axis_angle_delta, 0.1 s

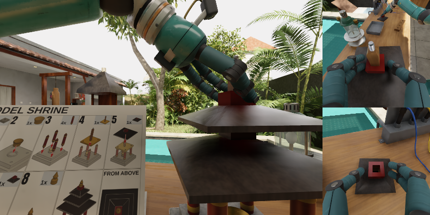R 159 -947 912, 42 -63 -66, -77 -63 11, 54, tips 0 -36 146, 12 35 147, -12 35 146. L 381 -212 1132, -10 -78 -62, -97 22 -13, 50, tips 0 34 145, 12 -33 147, -12 -33 147. Base. Head -18 0. Camera 194 -28 1109, 95 -31 0, -31 -95 0

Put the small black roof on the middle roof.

right position: 0.4 -0.7 -1.2; rotation: -0.31 0.26 -0.91 0.2; thumb: 0.0 0.0 0.0; index: 0.0 0.0 0.0; middle: 0.0 0.0 0.0
left position: 0.0 0.0 0.0; gripper: 5.0; thumb: 0.0 0.0 0.0; index: 0.0 0.0 0.0; middle: 0.0 0.0 0.0
base: 0.0 0.0 0.0
